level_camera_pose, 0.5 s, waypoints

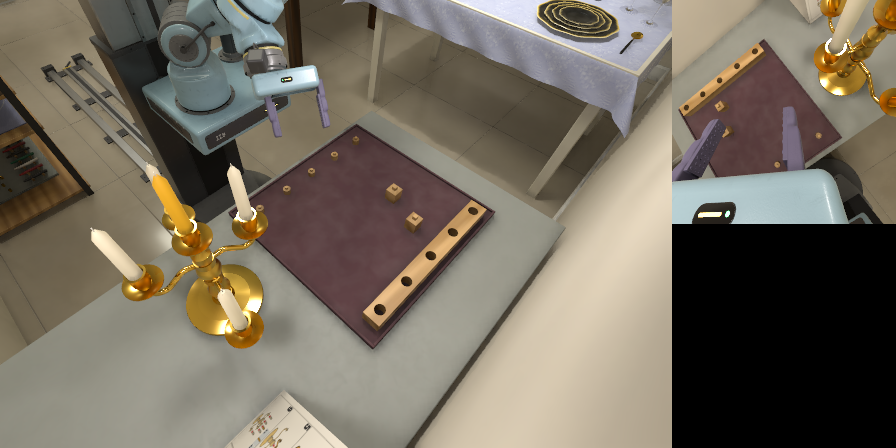R -84 402 474, 23 69 -68, -95 -1 -32, 72. Camera 684, 2 82 58, 100 -2 0
R479600368523569432405499468072

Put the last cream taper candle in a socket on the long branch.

done
